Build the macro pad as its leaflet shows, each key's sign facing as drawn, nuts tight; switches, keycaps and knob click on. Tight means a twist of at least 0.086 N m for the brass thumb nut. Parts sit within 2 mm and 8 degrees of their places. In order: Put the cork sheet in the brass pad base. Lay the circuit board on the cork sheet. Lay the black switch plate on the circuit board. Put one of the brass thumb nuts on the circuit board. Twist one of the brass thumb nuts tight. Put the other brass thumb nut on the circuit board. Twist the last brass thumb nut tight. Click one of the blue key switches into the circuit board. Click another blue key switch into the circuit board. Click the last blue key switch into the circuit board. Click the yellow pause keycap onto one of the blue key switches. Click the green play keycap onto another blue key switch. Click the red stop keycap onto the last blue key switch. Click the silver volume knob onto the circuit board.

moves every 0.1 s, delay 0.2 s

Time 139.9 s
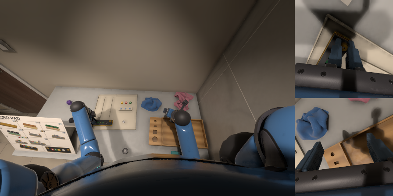C557 R540671331502587550592518465094e557648228 L398702328500600500465500594014e435650257

L500500500500514500500
L500500500500496500504
L500500500500489500500
hold
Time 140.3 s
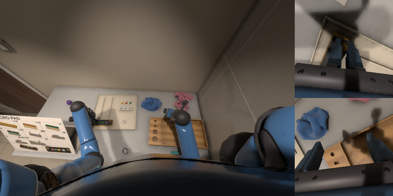C557 R540671331502587550592518465094e557648228 L398702328500600500476500597015e435650257

hold
hold
L500500500500500500510
hold
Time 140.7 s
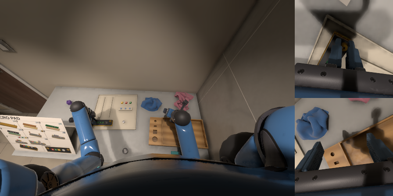C557 R540671331502587550592518465094e557648228 L398702328500600500467500594014e435650257

hold
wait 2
L500499500500499500500
L500499500500498500500
L500500500
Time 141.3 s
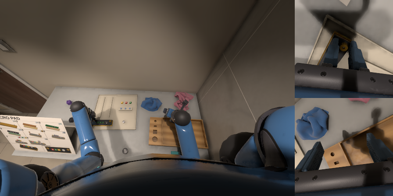C557 R540671331502587550592518465094e557648228 L398702328500600500467500594024e435650257

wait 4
L500500500500500500493
hold
hold
hold
